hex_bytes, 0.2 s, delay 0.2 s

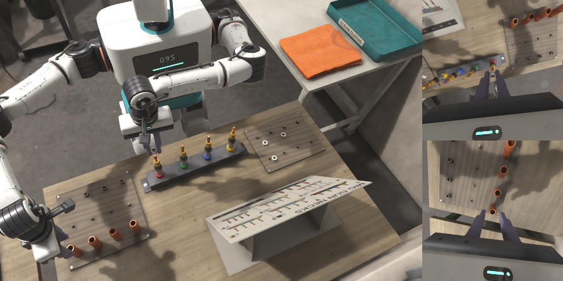R -378 885 184, 0 100 0, 49 0 -87, 42. L -145 782 441, 0 100 0, -96 0 -29, 17. Base. Camera 991, 3 85 52, 100 -3 0

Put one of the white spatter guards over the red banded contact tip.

800800800800800800AC4803808857800800800FFF800800800
